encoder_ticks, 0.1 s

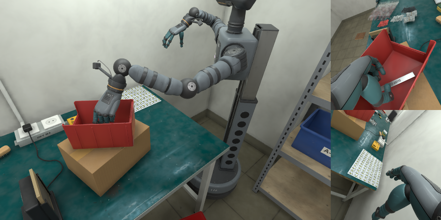R joints 101 88 -72 137 -86 68 -164, 357 -205 308, 17 -2 -99, 80 58 13, 96, tips 15 -12 123, 21 105 124, 4 106 125, -13 107 122, -28 104 102. L joints 70 42 -28 53 25 -91 62, 576 455 225, 14 -21 -97, -35 -93 15, 14, tips 17 -27 106, 18 -68 108, 6 -43 74, -10 -41 65, -21 -39 59. Torso joints 698. Camera 286 1009 714, 8 -79 -60, -99 -11 1
3193,3049,1231,3610,1066,2820,181,96,15,-12,123,21,105,124,4,106,125,-13,107,122,-28,104,102,2846,2522,1728,2647,2334,1008,2751,14,17,-27,106,18,-68,108,6,-43,74,-10,-41,65,-21,-39,59,698

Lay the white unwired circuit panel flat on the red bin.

3193,3049,1231,3610,1067,2820,181,96,15,-12,123,21,106,124,4,106,125,-13,107,122,-28,104,102,2934,2503,1717,2627,2314,949,2726,14,17,-26,107,17,-68,108,6,-43,74,-10,-40,66,-21,-39,59,698
